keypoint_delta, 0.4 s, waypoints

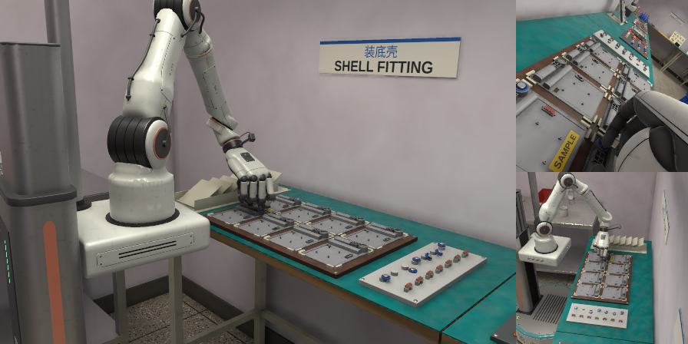R -2 442 1379, 1 100 -1, 67 -1 -74, 15, tips 24 40 155, 25 91 154, 9 62 105, -14 58 90, -31 56 81. Base. Camera 456, 0 23 97, 100 -2 0

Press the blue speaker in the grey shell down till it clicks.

R499500499496499504502500497t500500500i498504505m500500501r500499504l501499503 B500500500
